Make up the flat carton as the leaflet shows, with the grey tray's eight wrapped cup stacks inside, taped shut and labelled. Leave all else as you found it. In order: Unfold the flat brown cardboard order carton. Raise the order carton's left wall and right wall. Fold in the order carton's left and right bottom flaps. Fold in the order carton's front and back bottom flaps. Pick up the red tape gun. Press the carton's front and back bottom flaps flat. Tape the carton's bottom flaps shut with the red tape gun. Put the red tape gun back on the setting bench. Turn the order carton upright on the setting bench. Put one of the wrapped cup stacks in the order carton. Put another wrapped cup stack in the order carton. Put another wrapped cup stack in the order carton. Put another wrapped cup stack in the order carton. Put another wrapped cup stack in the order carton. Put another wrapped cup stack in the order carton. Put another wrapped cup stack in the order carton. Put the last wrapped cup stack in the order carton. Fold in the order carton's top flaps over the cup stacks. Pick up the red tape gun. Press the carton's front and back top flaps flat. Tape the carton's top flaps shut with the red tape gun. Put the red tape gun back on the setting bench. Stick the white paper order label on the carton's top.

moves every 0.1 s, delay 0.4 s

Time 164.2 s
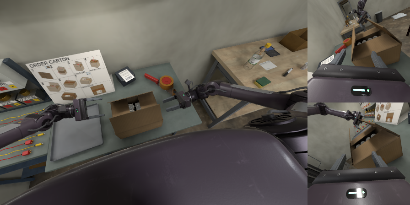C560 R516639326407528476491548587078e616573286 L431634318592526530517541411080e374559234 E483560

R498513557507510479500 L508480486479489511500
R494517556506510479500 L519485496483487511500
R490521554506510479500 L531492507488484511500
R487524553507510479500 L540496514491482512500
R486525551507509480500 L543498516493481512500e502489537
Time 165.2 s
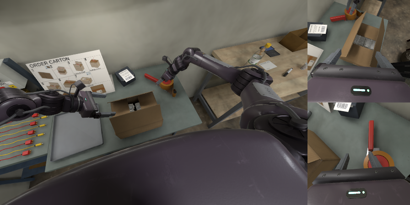C560 R509658388452586516548510587060e582578315 L452619315552576539561499421108e372543230 E483560

hold
L500499499500500500500
hold
hold
hold
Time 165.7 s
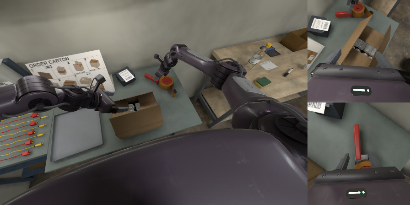C560 R507662396465591523554500584060e570577319 L459618317542581542570500429108e376540241 E483560

hold
L500499497
R501498498 L500499496
hold
L500500499
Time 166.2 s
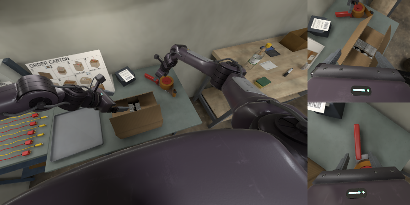C560 R507662396465591523554500584060e570578319 L459619318542581542570500429108e376540242 E483560

hold
hold
R496509500
R491519503501499500485
R487526505
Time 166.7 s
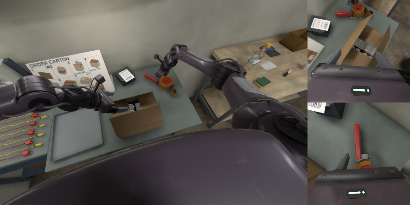C560 R507662397465591523554500584060e570578320 L459619317542581542570500429108e375540241 E483560

R487527506500500500460
R489522503500500500460
R494513501501500500461e451499498
R499505499e467497497
Re484499498
